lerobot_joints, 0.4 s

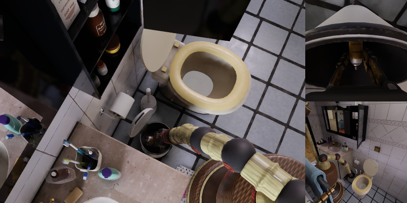R joints 4 106 32 30 -54 -16 23, 587 28 131, 36 20 -91, -48 88 0, 43. Torso joints 110. Camera 397 268 2135, 16 -20 -97, -78 -63 0
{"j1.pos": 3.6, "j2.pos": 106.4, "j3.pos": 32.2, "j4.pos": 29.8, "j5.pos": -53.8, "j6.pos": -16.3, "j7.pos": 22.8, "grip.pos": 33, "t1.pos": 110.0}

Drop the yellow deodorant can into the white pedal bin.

{"j1.pos": 3.6, "j2.pos": 107.0, "j3.pos": 31.5, "j4.pos": 29.7, "j5.pos": -54.0, "j6.pos": -16.1, "j7.pos": 23.1, "grip.pos": 55, "t1.pos": 110.0}
